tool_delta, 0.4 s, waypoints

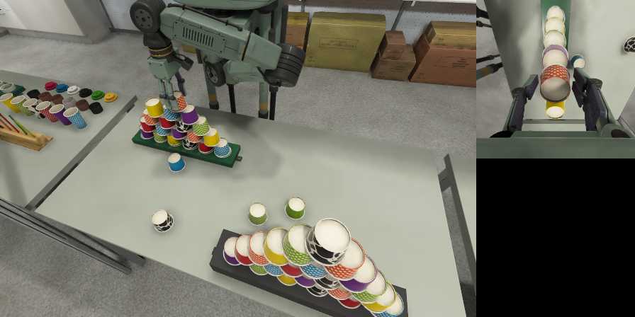R -227 445 612, 0 100 0, -33 0 -94, 62. Base. Camera 1517, -5 78 62, 100 7 0

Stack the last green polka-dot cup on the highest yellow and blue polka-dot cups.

R504503475500500500499
